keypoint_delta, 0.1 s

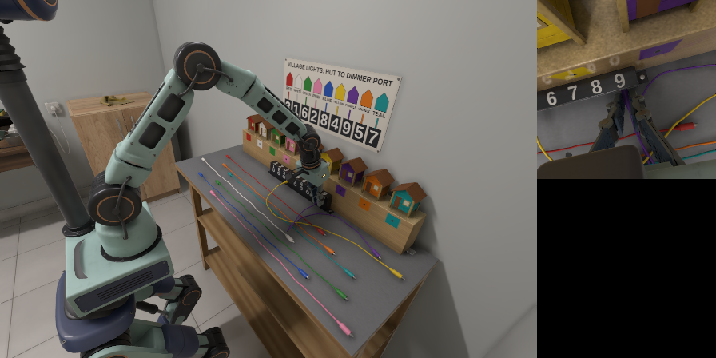R 196 546 735, 27 94 20, 61 -1 -79, 11. Base. Camera 598, 1 53 85, 100 -2 0

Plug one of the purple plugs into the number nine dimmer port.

R499499499506501492493501509
